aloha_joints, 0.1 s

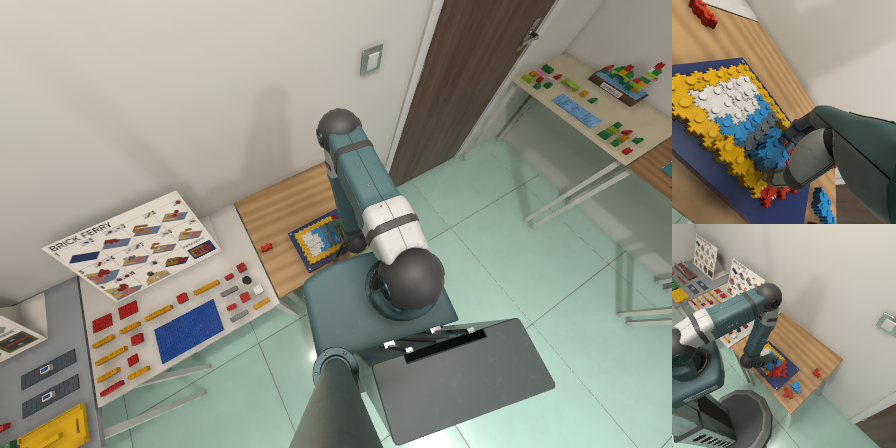R joints -6 78 133 -70 -15, 367 40 52, 7 -15 -99, 95 31 2, 38, tips 16 17 125, 21 71 126, 4 70 126. Torso joints 825. Base. Camera -2 157 994, 40 -11 -91, -27 -96 0
[-0.112, 1.363, 2.314, -1.219, -0.262, 0.40, 0.016, 0.017, 0.125, 0.021, 0.071, 0.126, 0.004, 0.070, 0.126, 0.825, 0.000, 0.000, 0.000]

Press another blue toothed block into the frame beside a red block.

[-0.111, 1.372, 2.304, -1.218, -0.263, 0.24, 0.017, 0.032, 0.123, 0.020, 0.063, 0.125, 0.005, 0.062, 0.124, 0.825, 0.000, 0.000, 0.000]
